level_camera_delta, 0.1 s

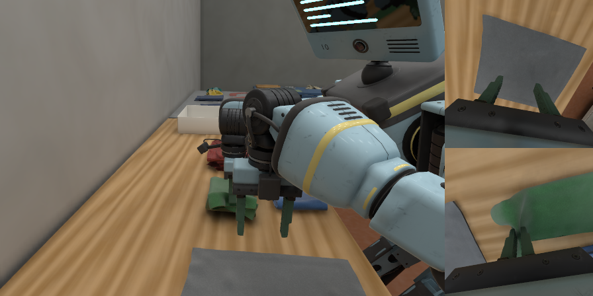R 36 371 729, 0 100 -3, 4 3 100, 10. L 77 289 452, -1 100 1, 100 1 -3, 65. Base. Camera 441, 1 30 95, 100 -2 0

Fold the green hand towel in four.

R501484516496500500496 L500500500 B500500500
